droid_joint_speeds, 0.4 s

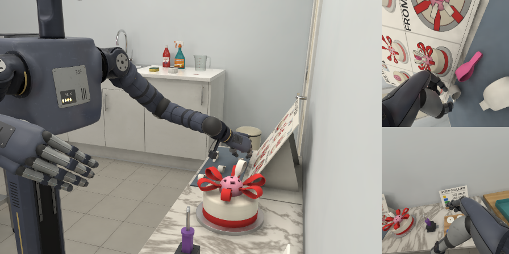R joints 50 97 -48 111 130 -39 22, 480 -342 321, 7 76 -64, 100 -9 0, 96, tips 15 -12 123, 21 106 124, 4 106 125, -13 107 122, -28 104 102. L joints 8 51 -19 104 -4 -83 24, 477 520 38, -18 68 -71, -97 -25 1, 15, tips 15 -26 125, 15 -68 126, 7 -44 74, -10 -40 66, -21 -39 59. Torso joints 702. Base. Camera 928 -715 545, -47 84 -29, 87 49 2

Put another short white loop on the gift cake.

[0.00, 0.00, 0.00, 0.00, 0.00, 0.00, 0.00, 0.00, 0.000, 0.000, 0.000, 0.000, 0.000, 0.000, 0.000, 0.000, 0.000, 0.000, 0.000, 0.000, 0.000, 0.000, 0.000, -0.02, -0.05, -0.02, -0.08, -0.06, 0.07, 0.05, 0.84, 0.000, 0.000, 0.000, 0.000, 0.000, 0.000, 0.000, 0.000, 0.000, 0.000, 0.000, 0.000, 0.000, 0.000, 0.000, 0.000, 0.000, 0.000, 0.000]
